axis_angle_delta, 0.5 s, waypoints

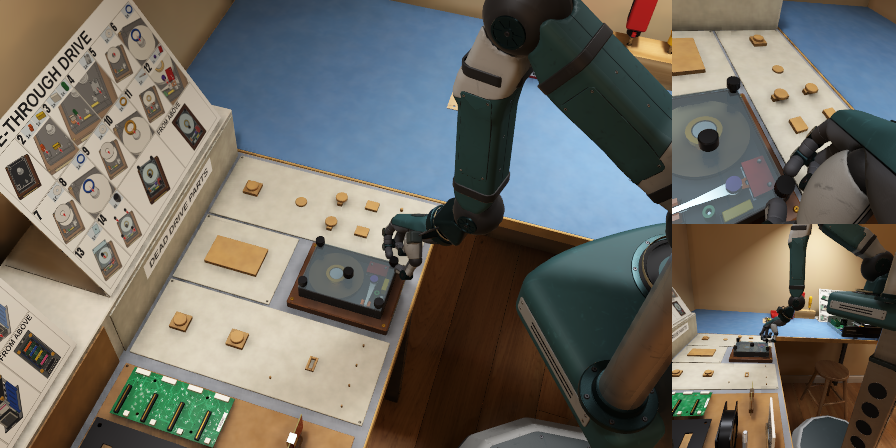R 366 273 42, -19 38 -90, 98 4 -19, 14, tips 17 27 106, 17 67 107, 6 44 70. Base. Camera -340 606 1145, 59 -19 -79, -31 -95 0

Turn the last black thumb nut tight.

position: 0.1 -0.5 0.0; rotation: -0.48 -0.15 0.86 37.9; gripper: 1.4; thumb: 0.0 0.1 0.0; index: 0.0 0.0 0.0; middle: 0.0 -0.1 0.4
base: 0.0 0.0 0.0
